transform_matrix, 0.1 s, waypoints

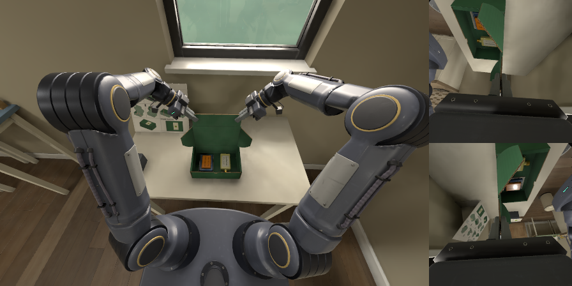R 517 -70 288, -3 64 -77, -100 -4 0, 2. L 508 118 288, 2 -64 -77, 100 4 0, 2. Base. Head 3 54. Camera 46 5 749, 58 4 -81, 6 -100 0
right matrix: 0.031 -0.999 -0.033 0.517 -0.766 -0.045 0.642 -0.070 -0.643 0.005 -0.766 0.288; gripper: 0.002
left matrix: -0.036 0.999 0.024 0.508 0.767 0.044 -0.640 0.118 -0.641 -0.004 -0.768 0.288; gripper: 0.002
base: 0.000 0.000 0.000
head: 0.061 0.943

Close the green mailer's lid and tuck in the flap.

right matrix: 0.362 -0.860 0.360 0.492 -0.747 -0.037 0.663 -0.071 -0.557 -0.509 -0.656 0.281; gripper: 0.000
left matrix: 0.293 0.859 0.420 0.483 0.778 0.041 -0.626 0.117 -0.555 0.511 -0.656 0.280; gripper: 0.000
base: 0.000 0.000 -0.001
head: 0.060 0.943
